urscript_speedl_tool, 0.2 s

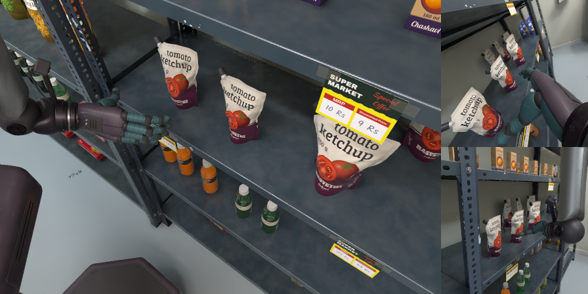R -194 506 504, 56 40 73, 79 1 -61, 96, tips 15 -33 110, 21 125 110, 4 126 112, -13 127 108, -30 122 88. Camera 1583, -4 80 60, 100 5 0

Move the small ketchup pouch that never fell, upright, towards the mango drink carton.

halt
